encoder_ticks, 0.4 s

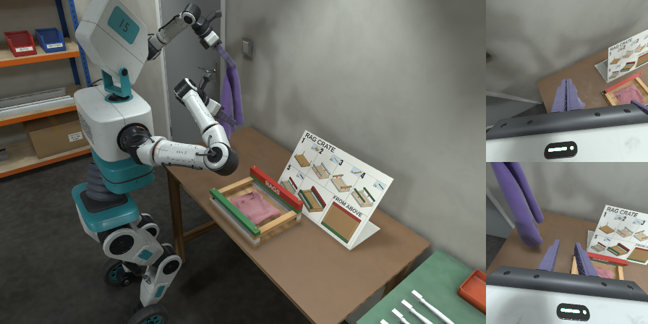R joints 108 64 -62 141 -96 96 -111, 416 -217 329, 74 8 -67, 10 -99 0, 40. L joints 123 5 -68 64 82 -97 43, 553 -33 483, 61 -20 -77, -31 -95 0, 2. Torso joints 305. Base. Camera -269 -1211 941, 51 66 -56, 81 -59 4
3275,2780,1343,3648,953,3138,782,40,3447,2100,1271,2772,2979,947,2538,2,305,0,0,2048

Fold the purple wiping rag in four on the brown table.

3268,2769,1346,3619,997,3143,833,43,3422,2145,1303,2819,3002,966,2466,4,305,0,0,2048
